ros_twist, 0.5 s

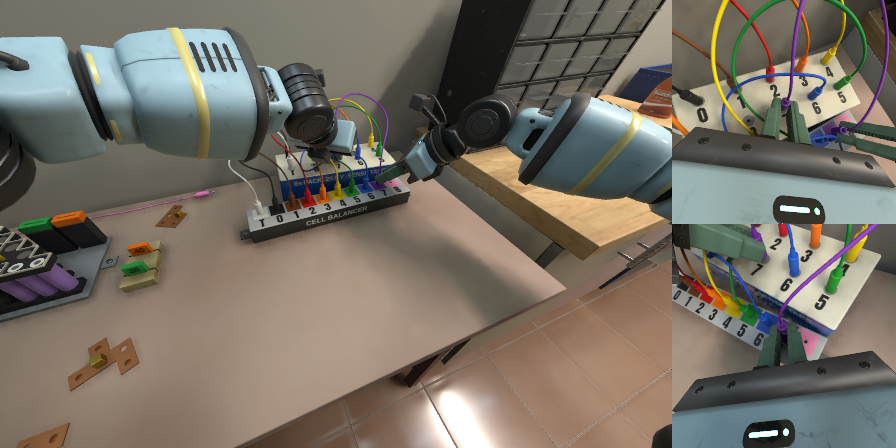R 668 -158 883, 43 57 -71, 80 -60 0, 11. L 720 -57 916, 65 -28 -70, -39 -92 0, 11. Base. Camera 236 -8 1170, 71 -7 -70, -10 -99 0

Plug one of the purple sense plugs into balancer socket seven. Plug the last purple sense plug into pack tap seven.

right_twist: {linear: {x: 0.000, y: 0.002, z: -0.036}, angular: {x: 0.00, y: 0.00, z: 0.00}}
right_gripper: {position: 0.000}
left_twist: {linear: {x: 0.000, y: 0.002, z: -0.036}, angular: {x: 0.00, y: 0.00, z: 0.00}}
left_gripper: {position: 0.000}
cmd_vel: {linear: {x: 0.000, y: 0.000}, angular: {z: 0.000}}
